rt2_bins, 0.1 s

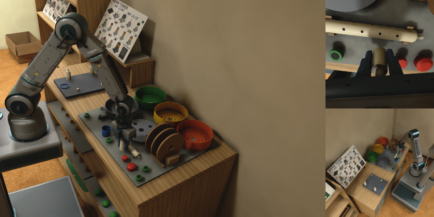R 416 -212 49, 0 0 -100, 36 -93 0, 27. Camera 21 -1099 942, 45 69 -57, 87 -48 11

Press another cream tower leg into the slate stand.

0 131 144 138 128 128 128 220
